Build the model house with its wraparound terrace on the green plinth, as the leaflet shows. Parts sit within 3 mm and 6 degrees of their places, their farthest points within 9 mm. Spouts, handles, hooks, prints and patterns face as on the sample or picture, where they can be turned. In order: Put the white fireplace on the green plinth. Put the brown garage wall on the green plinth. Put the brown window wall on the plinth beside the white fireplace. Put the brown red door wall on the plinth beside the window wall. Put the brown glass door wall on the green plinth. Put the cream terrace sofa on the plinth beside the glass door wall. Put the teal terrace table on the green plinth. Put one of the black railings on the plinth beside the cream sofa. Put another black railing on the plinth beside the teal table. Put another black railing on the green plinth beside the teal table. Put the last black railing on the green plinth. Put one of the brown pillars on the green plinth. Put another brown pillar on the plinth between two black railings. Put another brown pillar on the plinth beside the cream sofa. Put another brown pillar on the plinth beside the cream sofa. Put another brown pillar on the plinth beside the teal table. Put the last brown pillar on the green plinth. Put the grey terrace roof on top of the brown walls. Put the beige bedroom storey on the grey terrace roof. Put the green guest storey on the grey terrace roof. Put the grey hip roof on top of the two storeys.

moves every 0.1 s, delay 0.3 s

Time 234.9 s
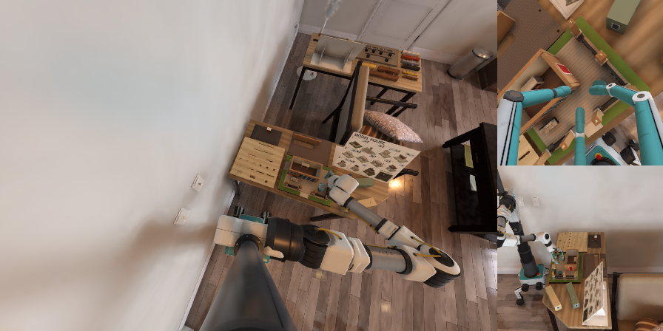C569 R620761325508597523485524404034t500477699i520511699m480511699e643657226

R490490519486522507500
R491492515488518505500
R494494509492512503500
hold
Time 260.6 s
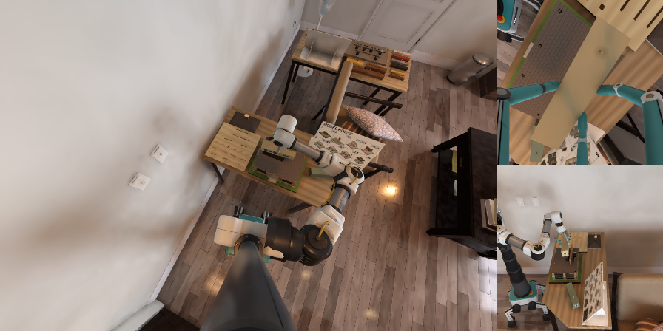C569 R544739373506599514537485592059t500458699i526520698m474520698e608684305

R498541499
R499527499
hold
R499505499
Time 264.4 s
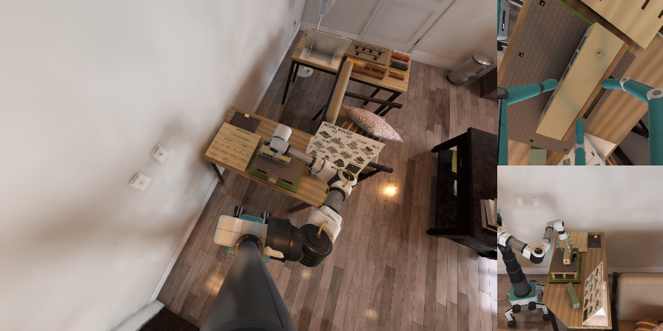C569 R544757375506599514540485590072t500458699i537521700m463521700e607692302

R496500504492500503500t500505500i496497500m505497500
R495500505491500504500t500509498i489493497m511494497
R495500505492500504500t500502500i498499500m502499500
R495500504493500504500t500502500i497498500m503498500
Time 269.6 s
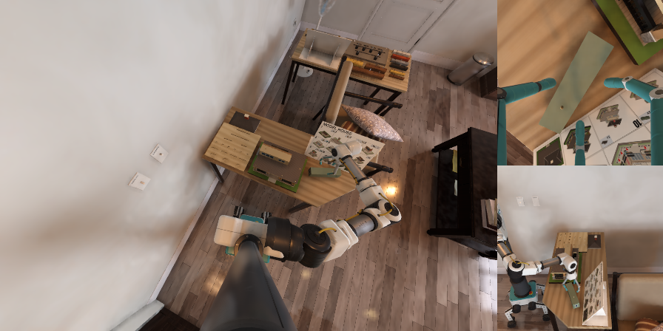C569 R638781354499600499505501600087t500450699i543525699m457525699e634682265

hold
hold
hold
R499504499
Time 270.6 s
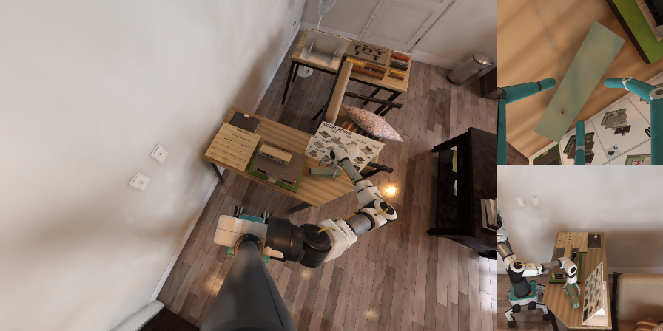C569 R639788354500600500504500600087t500450699i543525699m457525699e633686266

Rt500503500i497499500m502499500
Rt500508500i493496500m507496500
Rt500501500i499499500m501499500
Rt500505499i493496499m507496499
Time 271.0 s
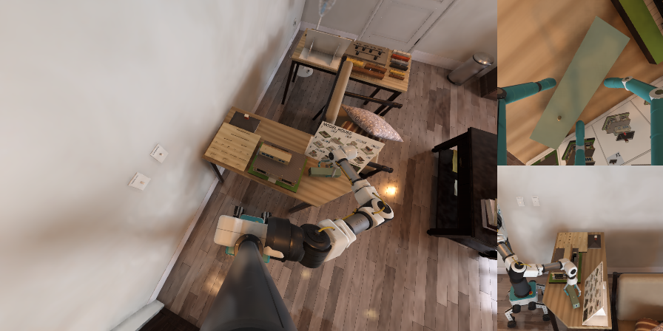C569 R639791354500600500504500600086t500450699i543525699m457525699e632687267

Rt500510498i488493498m512493498
Rt500513499i485491498m515491498
Ri490493499m510493499
Rt500515499i493491499m508491499
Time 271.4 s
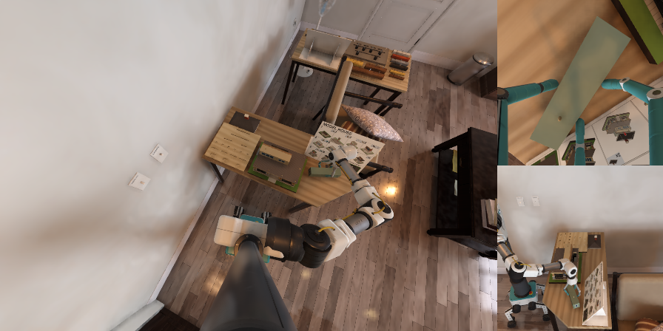C569 R639791354500600500504500600069t500457699i534521698m466520699e632687267

Ri495491499m505491499
Rt500514498i496490499m504490499
R499498499
R499494499
R499489499i497489498m503489498
R499482499
R498478499
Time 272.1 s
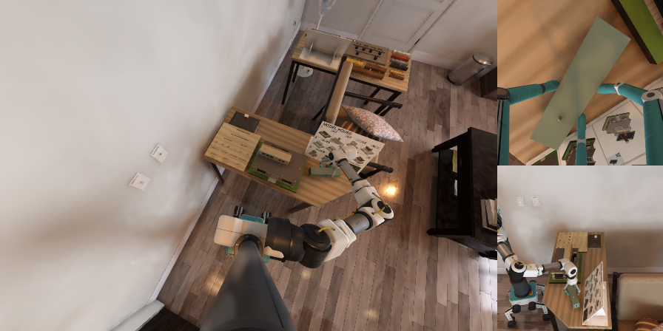C569 R639791354500600500504500600062t500457699i529519699m471519699e632687266

R498481500i499490499m502489499
hold
hold
hold
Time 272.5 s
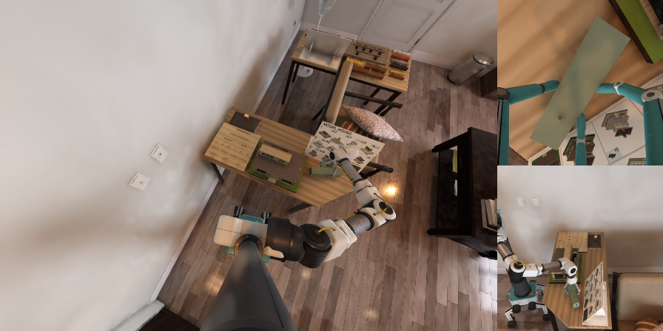C569 R639786354500600500504500600062t500457699i529518698m471518699e633685265

hold
R498486499
R497473499e505488499
R494453502500501500500
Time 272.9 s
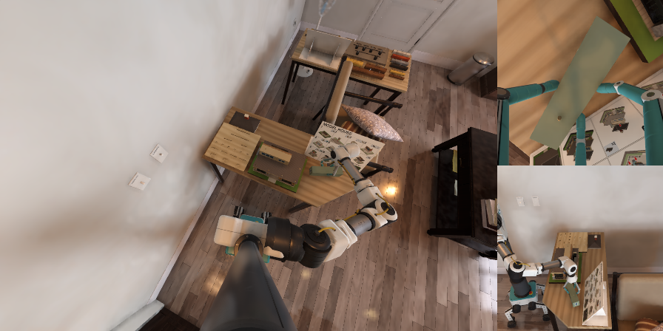C569 R639785354500600500504500600062t500457699i529518699m471518699e633684265

R489439504499501500500
R480430508499502500500
R472428512498503500500
R461433517498505501500
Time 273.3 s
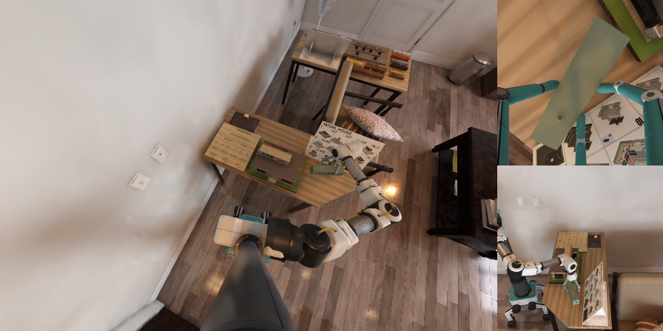C569 R638774354500600500505500600062t500457699i529518699m471518699e635680264

R453440521498506501500m501489499
R445449526497507501500e489492534
R439458529497507501500
R434466531497508501500
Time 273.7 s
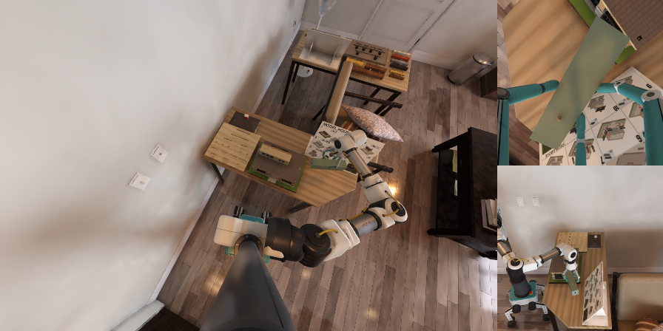C569 R628754359499600499509501600062t500457699i529518699m471518699e635675268

R432473532497508501500
R430477533497508501500
R430480533497508501500
R429481533497508501500e465499550
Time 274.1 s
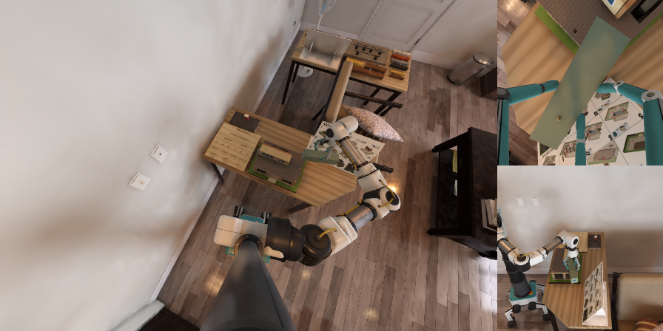C569 R609743368498600496517504598062t500457699i529518699m471518699e630674281

R429482533497508501500e462496550
R430484533497508500500
R431488533497508500500
R433497531497508500500
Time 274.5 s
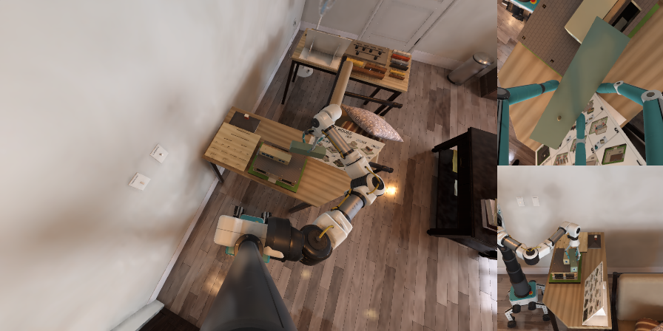C569 R588737378497600493526508596062t500457699i529518699m471518699e620674296

R436507530498508500500
R443521526498507500500
R452533522499506500500
R464544516499504500500
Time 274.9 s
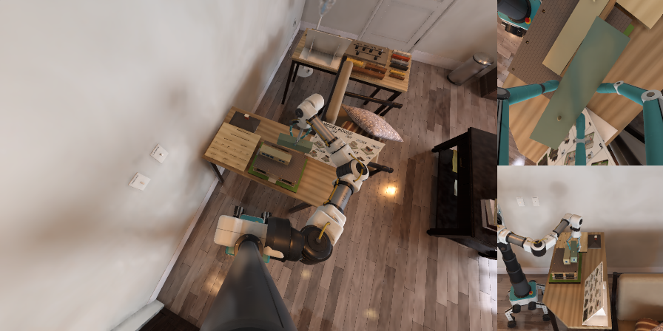C569 R568736388496599489534512593062t500457699i529518699m471518699e605674311

R474549510500503500500
R484547506e481518505
R491541502
R496527501
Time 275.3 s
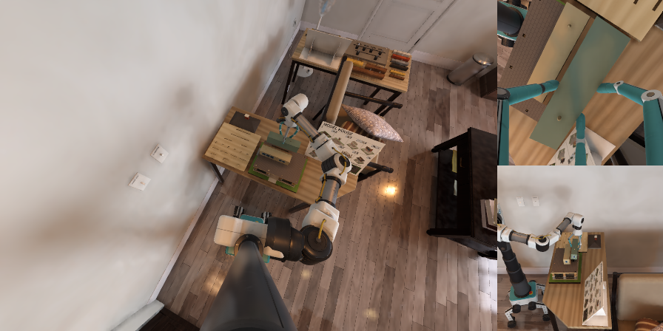C569 R556747394495599488539513591062t500457699i529518699m471518699e594679317

R498515499
hold
R499500499500500500500
hold
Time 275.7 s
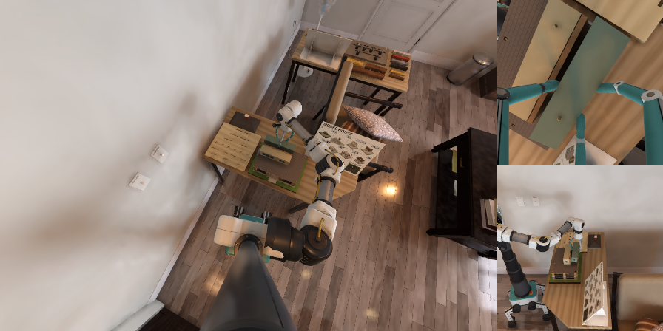C569 R553759395495599488540513591062t500457699i529518699m471518699e591684317

R499498499
Rt500522496i496487498m505487497
R498501497t500531493i485480494m516480493
R497503496t500535491i480477492m521477491
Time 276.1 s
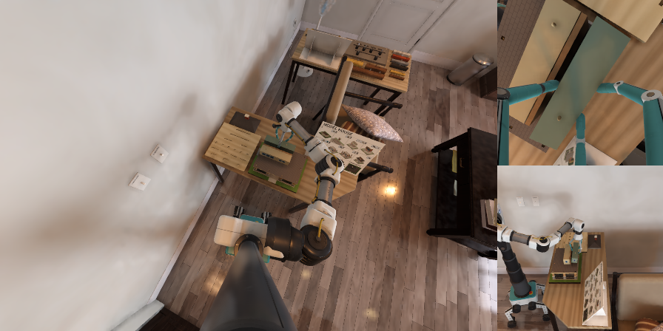C569 R553759395495599488540513591062t500457699i529518699m471518699e591684317

R497505496t500531493i482477493m519477493
R497505497t500530494i484477494m515477494
R498504498t500529494i489478495m510478495
R498503498t500522496i493485497m507484497
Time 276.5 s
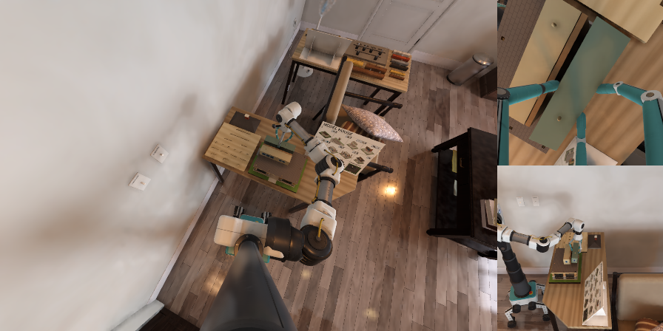C569 R553760394495599488540513591057t500457699i526518698m475518698e591684317

Rt500508499i498495499m503495499
R499500499t500499500i501500500m500501500
Rt500499500i501501500m499501500
Rt500499500i502501500m498501500
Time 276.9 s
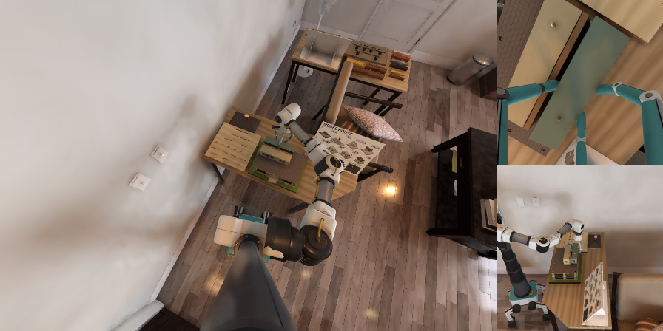C569 R553762394495599488540513591059t500455699i526517698m475517698e591685316

Ri502501500m497501500
Rt500499500i503501500m497501500
Ri502501500
Rt500499500i503502500m497502500
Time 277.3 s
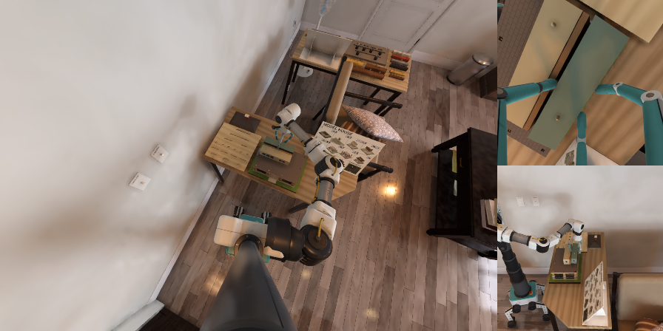C569 R553762394495599488540513591064t500452699i528519698m472519698e590685317

R499497499t500498500i509504501m491504501
R499495499m491503501
R499493498i507502501m493502501
R498491498
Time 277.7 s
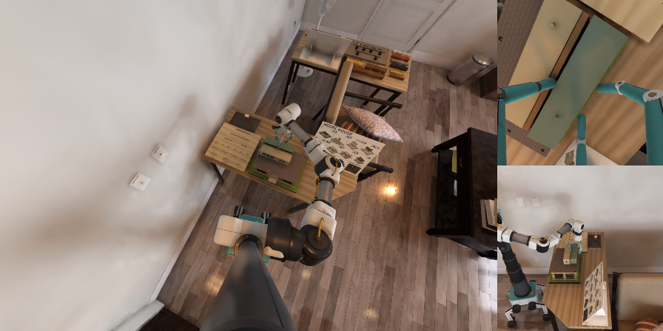C569 R553762394495599488540513591073t500449699i533521699m468521698e591685317

R498490498t500502500
R498490497m499500500
R498492498t500503500
Rt500504500
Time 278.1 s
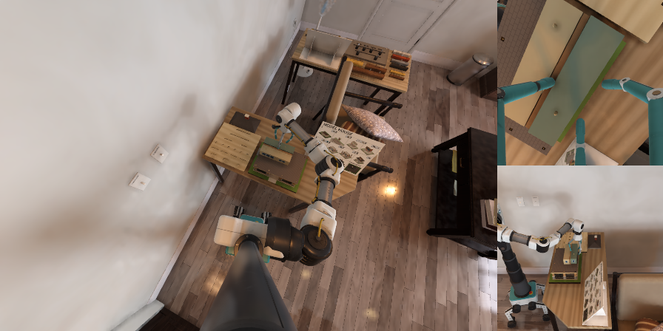C569 R553760394495599488540513591082t500449699i539523700m461523699e591684317

Rt500504500
hold
hold
hold
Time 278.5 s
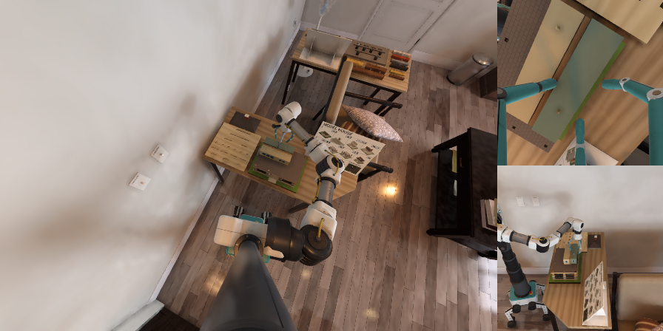C569 R553758393495599488540513591079t500453699i539523700m461523699e591684317

R499498498t500505500i495497500m505497500
R500497496501500499500t500511500i490494500m510494500
R502497492504500498500t500512500i490494500m510494500
R503498487507500497500t500512500i490494500m510494500
R504499484509500496500t500501500i499499500m501499500
R503499483509500496500t500508498i488493497m511493497
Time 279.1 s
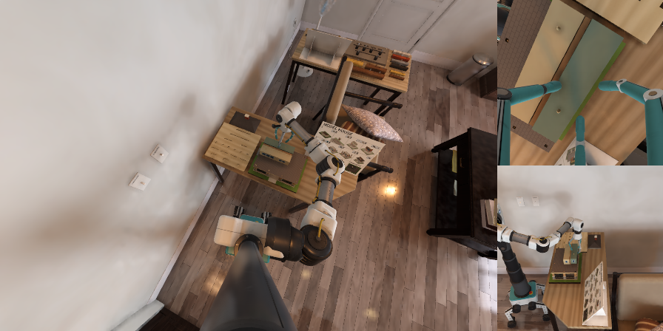C569 R553758392496599490540511591055t500466699i529517700m471517699e593684316

R502499488507500497500t500502500i498499500m502499500
Rt500503501i497498501m503498501
R499500497t500499501i500500501m500500501
R499500499t500513497i483490495m517490495
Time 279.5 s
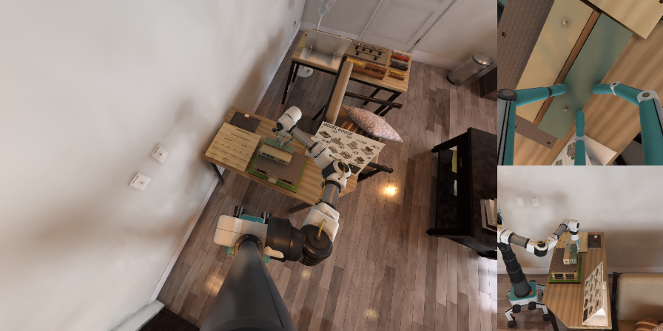C569 R555758389500600498540502592038t500473698i521512698m478512698e600686310

R499500499t500502500i499500500m501500500
R499500499t500499501i505503501
R499500499
R498501499
